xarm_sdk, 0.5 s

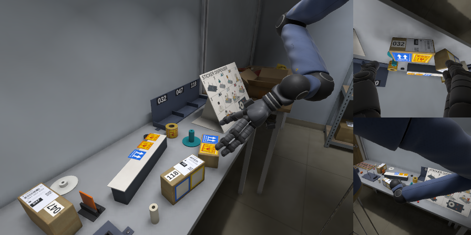R 496 -252 110, 71 5 -70, -7 100 1, 152, tips 0 -94 175, 15 93 177, -15 93 177. Base. Camera 487 318 458, 28 -85 -45, -95 -30 -3
arm.set_servo_cartesian([496.0, -251.8, 110.3, 179.5, 45.5, -176.4])
arm.set_gripper_position(850)
arm.move_thumb(0.0, -93.8, 175.2)
arm.move_index(15.2, 92.7, 177.1)
arm.move_middle(-15.2, 92.7, 177.1)
base.move(0.0, 0.0, 0.0)

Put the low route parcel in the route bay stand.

arm.set_servo_cartesian([510.3, -251.6, 60.8, 179.4, 45.5, -176.4])
arm.move_thumb(0.0, -94.4, 175.2)
arm.move_index(15.2, 92.1, 176.8)
arm.move_middle(-15.2, 92.1, 176.8)
